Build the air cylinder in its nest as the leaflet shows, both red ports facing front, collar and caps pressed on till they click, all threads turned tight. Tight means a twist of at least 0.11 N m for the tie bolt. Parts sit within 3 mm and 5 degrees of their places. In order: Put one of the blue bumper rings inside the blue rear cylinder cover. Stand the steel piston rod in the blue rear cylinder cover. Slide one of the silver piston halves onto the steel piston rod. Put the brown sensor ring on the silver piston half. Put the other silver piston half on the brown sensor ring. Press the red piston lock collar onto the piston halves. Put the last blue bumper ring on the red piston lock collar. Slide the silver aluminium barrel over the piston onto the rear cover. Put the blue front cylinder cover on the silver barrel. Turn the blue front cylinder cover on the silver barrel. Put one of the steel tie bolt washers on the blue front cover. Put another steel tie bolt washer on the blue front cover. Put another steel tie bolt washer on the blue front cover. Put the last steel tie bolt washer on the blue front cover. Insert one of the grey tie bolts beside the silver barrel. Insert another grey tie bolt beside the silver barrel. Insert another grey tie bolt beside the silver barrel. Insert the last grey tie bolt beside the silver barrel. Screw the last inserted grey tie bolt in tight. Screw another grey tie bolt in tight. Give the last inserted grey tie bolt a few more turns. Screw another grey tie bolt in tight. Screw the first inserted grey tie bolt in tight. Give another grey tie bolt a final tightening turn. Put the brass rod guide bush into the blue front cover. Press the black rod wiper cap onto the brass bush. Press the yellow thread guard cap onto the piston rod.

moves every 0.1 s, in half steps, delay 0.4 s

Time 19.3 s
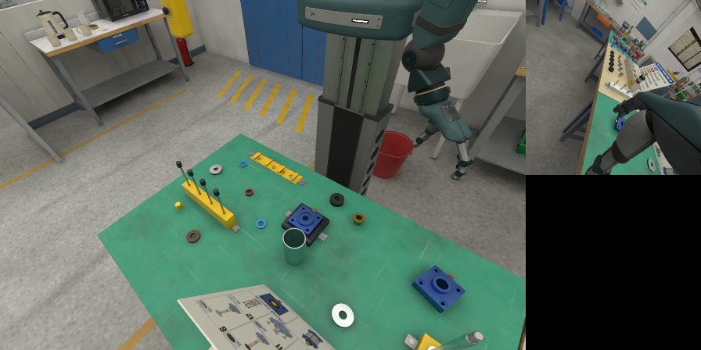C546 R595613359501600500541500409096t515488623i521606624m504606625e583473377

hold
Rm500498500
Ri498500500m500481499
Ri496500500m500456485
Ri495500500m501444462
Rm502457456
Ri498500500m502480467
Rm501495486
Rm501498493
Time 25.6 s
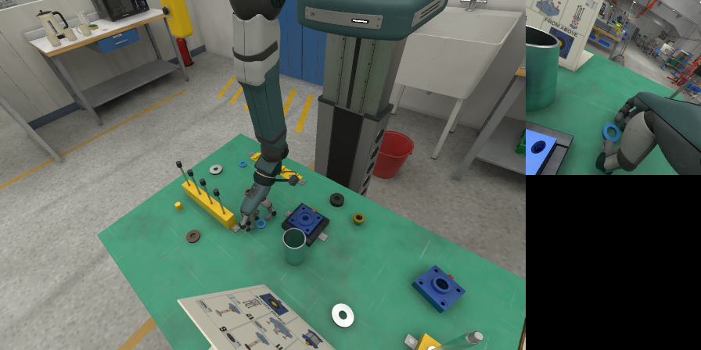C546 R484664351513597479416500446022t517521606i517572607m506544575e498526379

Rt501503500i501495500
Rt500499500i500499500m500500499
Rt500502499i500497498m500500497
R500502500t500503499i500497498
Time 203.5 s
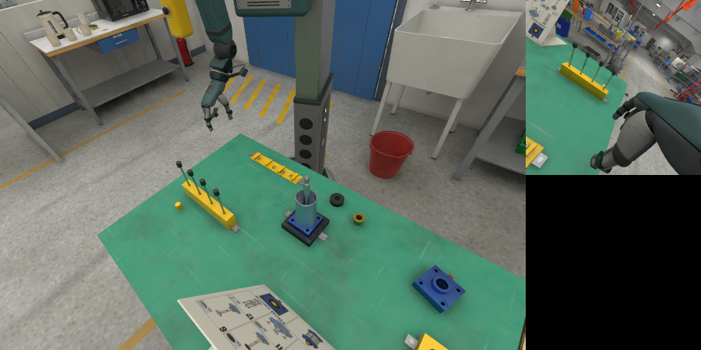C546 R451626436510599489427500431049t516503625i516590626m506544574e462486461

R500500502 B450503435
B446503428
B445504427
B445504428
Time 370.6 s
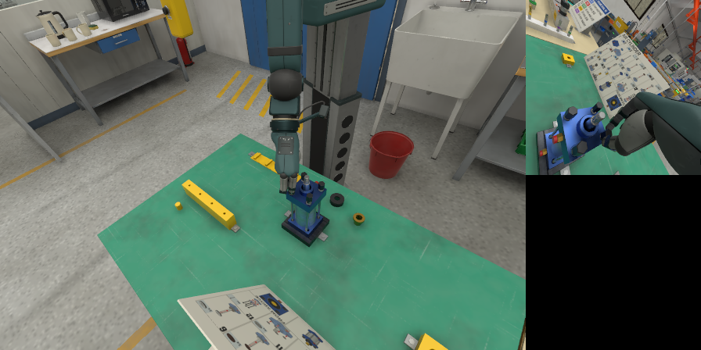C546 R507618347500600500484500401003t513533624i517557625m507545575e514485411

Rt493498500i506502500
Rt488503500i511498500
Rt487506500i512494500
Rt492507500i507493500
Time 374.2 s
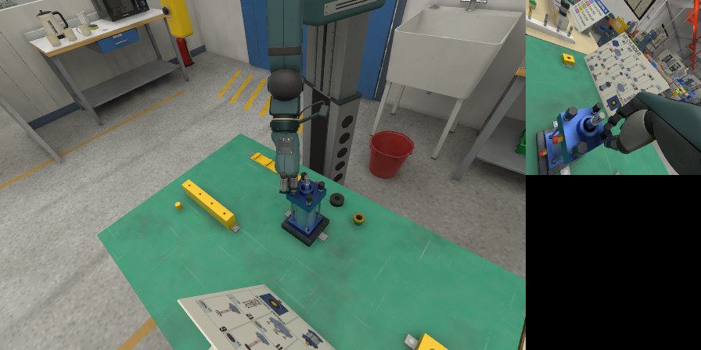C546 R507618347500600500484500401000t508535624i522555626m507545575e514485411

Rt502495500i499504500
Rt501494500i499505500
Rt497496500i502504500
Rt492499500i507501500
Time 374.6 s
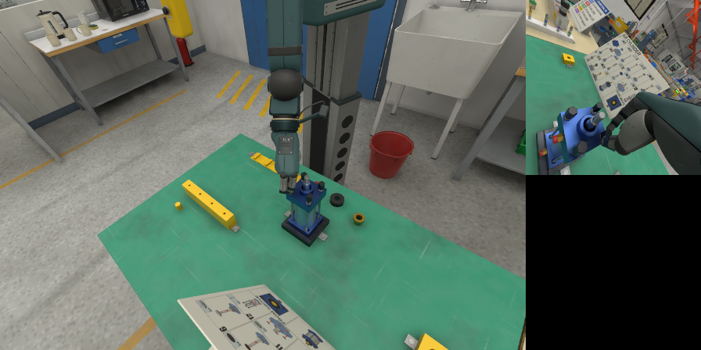C546 R507618347500600500484500401003t515533625i516557626m507545575e514485411

Rt488504500i512497500
Rt488506500i512494500
Rt493507500i506493500
Rt501508499i499492499
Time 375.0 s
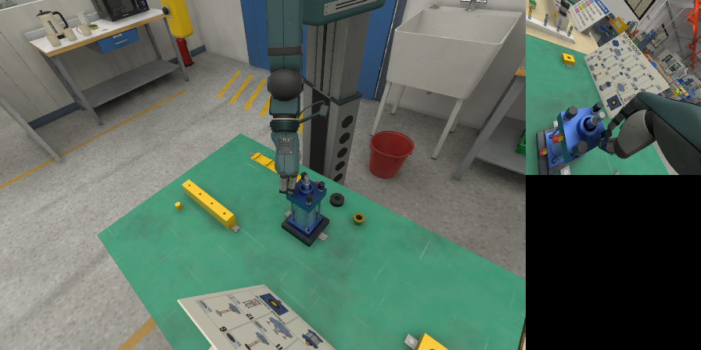C546 R507618347500600500484500401011t515528625i516562626m507545575e514485411

Rt507510499i495490498
Rt508509498i494490497
Rt507504500i496494498
hold
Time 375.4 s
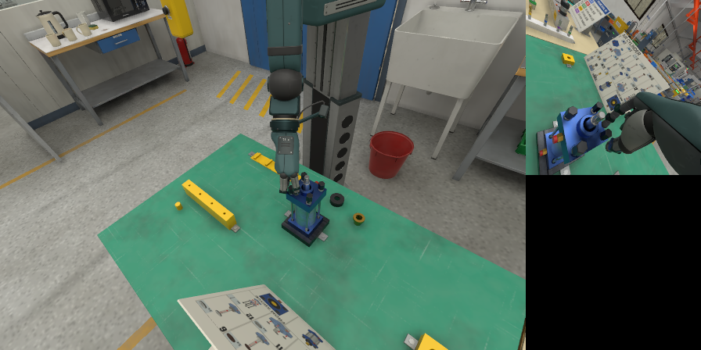C546 R507618347500600500484500401004t503532625i529557626m507545575e514485411

Rt508503499i497495497
Rt508504498i496495497
Rt509505498i495495497
Rt509505498i495494497
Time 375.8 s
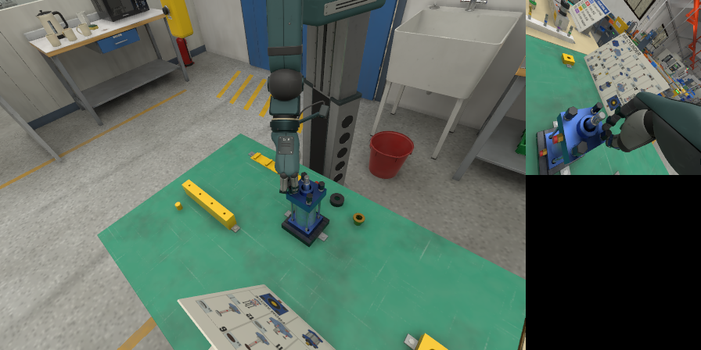C546 R507618347500600500484500401000t506537624i525553626m507545575e514485411

Rt509506498i496493497
Ri497492497
hold
Rt502497500i498503500
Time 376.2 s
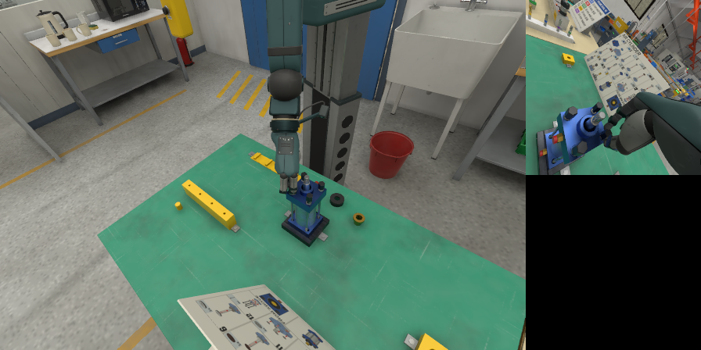C546 R507618347500600500484500401001t510534624i521556626m507545575e514485411

Rt501494500i499506500
Rt500495500i501505500
Rt494497500i505503500
Rt489502500i510498500
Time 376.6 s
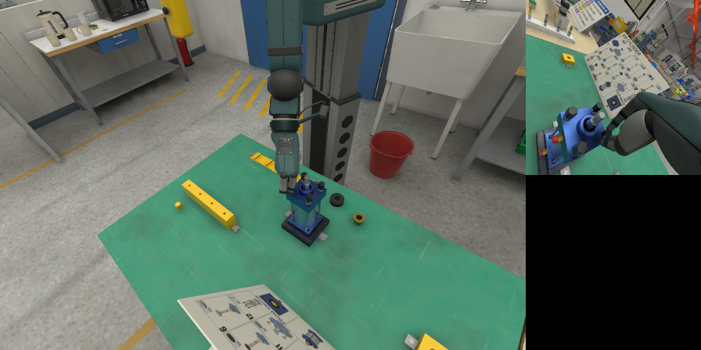C546 R507618347500600500484500401003t515533624i516557625m507545575e514485411

Rt487505500i512495500
Rt491507500i508493500
Rt498508499i502493499
Rt505509499i496491498
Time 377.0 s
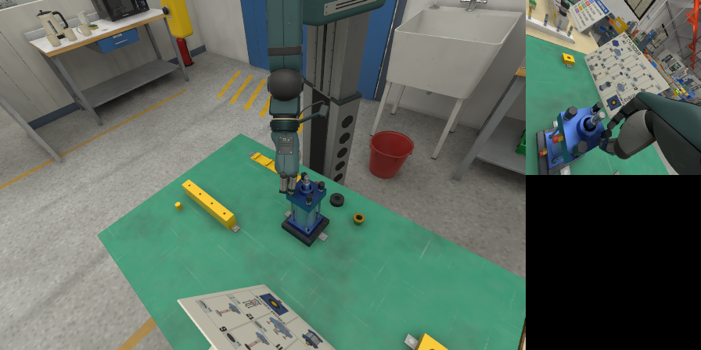C546 R507618347500600500484500401011t513528625i519562625m507545575e514485411

Rt508510499i494490498
Rt508505500i496494499
Ri497495498
Rt507503499i497495497
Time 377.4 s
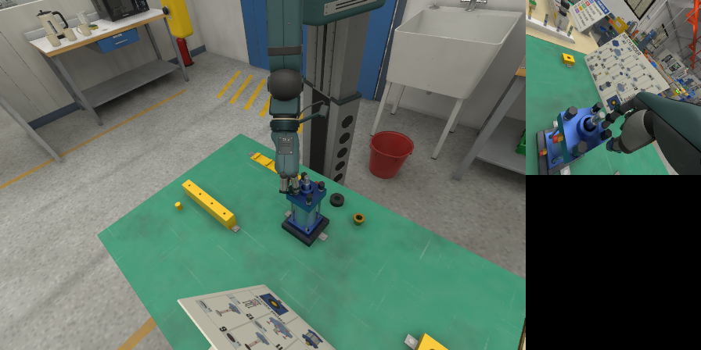C546 R507618347500600500484500401000t503535624i528555625m507545575e514485411

Rt508504498i496495497
Rt509504498i496495497
Rt509505498i496494497
Rt509506498i496494497
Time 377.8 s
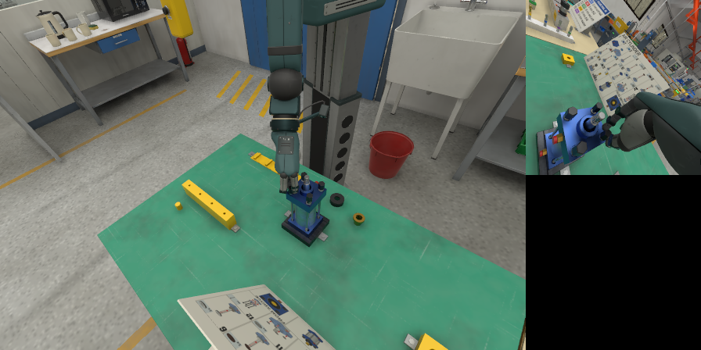C546 R507618347500600500484500401000t506537625i525553626m507545575e514485411

Ri496493498
Rt507508498
Rt503498500i498502500
Rt501495500i499504500
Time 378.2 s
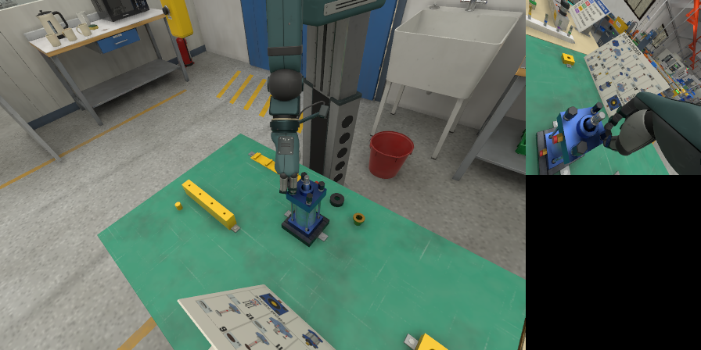C546 R507618347500600500484500401002t511534624i521556625m507545575e514485411

Rt500494500i500505500
Rt497496500i504503500
Rt492500500i509500500
Rt488504500i511496500
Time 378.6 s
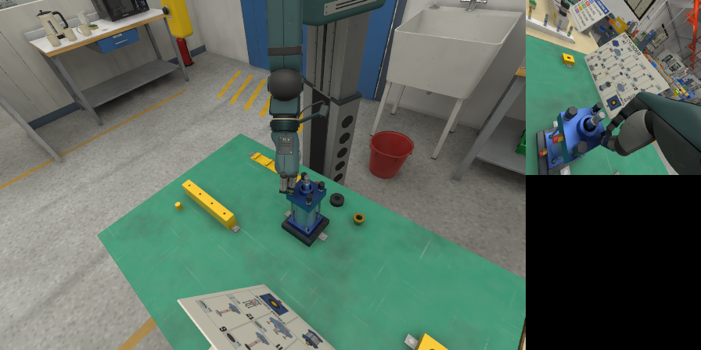C546 R507618347500600500484500401004t515533624i516558626m507545575e514485411

Rt489506500i510494500
Rt495507500i504493499
Rt503509499i498492498
Rt507510499i494490497
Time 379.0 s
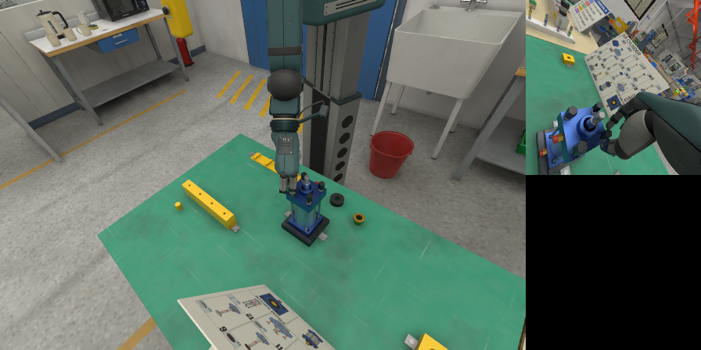C546 R507618347500600500484500401010t510528624i522562626m507545575e514485411

Rt509506499i495493498
hold
hold
Ri497495498
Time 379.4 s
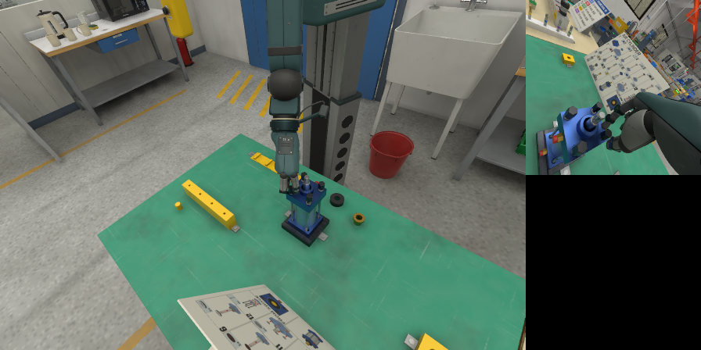C546 R507618347500600500484500401000t505537624i527553625m507545575e514485411

hold
Rt506505499
hold
Ri498494498
